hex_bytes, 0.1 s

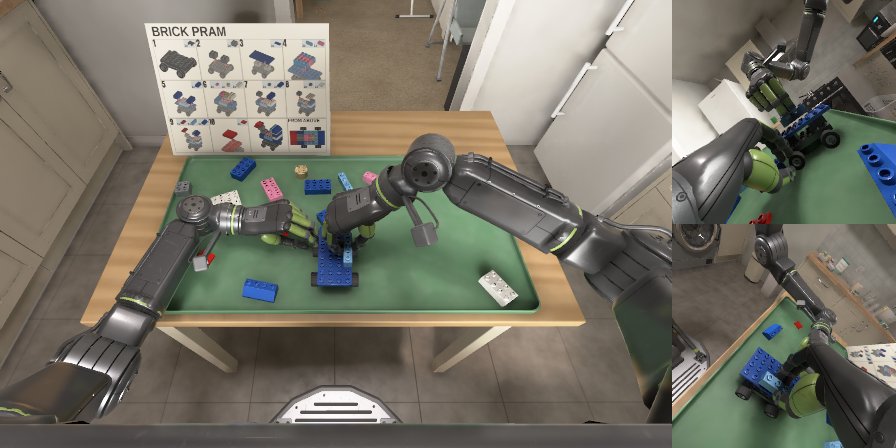R 21 502 299, -1 100 1, -100 -1 -4, 10, tips 15 34 124, 23 59 125, 6 58 125, -10 43 56, -22 42 51. L -59 561 344, 70 71 -2, -71 70 2, 12, tips 15 -33 124, 23 -61 125, 6 -60 125, -10 -40 66, -22 -39 59. Base. Head 0 55. Camera 595, 0 82 57, 100 0 0

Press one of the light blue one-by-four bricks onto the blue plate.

80680280E800800800FFF800800800800800800800800800800800800800800800800800800800800800E5880080080080680C806800800800800800800800800800800800800800800
